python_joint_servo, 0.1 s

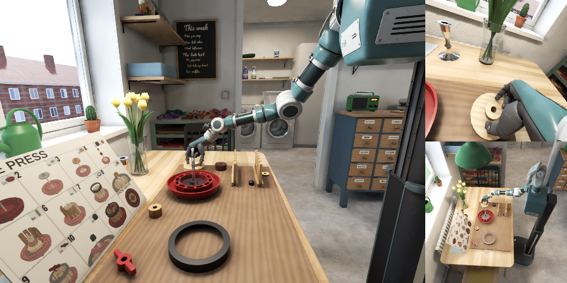R joints 27 25 -21 53 48 -35 5, 640 -257 795, 5 31 -95, 99 -15 1, 33, tips 15 14 124, 15 79 125, 6 43 74, -10 40 66, -22 39 59. Torso joints 846. Base. Camera 254 612 1136, 31 -92 -24, -95 -31 -1
arm.servo_j([0.468, 0.436, -0.360, 0.917, 0.838, -0.619, 0.084])
arm.gripper.move(0.033)
arm.move_thumb(0.015, 0.014, 0.124)
arm.move_index(0.015, 0.079, 0.125)
arm.move_middle(0.006, 0.043, 0.074)
arm.move_ring(-0.010, 0.040, 0.066)
arm.move_little(-0.022, 0.039, 0.059)
torso.move(0.846)
base.move(0.000, 0.000, 0.000)

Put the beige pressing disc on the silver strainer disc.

arm.servo_j([0.468, 0.435, -0.360, 0.918, 0.834, -0.619, 0.088])
arm.gripper.move(0.031)
arm.move_thumb(0.015, 0.016, 0.124)
arm.move_index(0.015, 0.076, 0.125)
arm.move_little(-0.021, 0.040, 0.058)
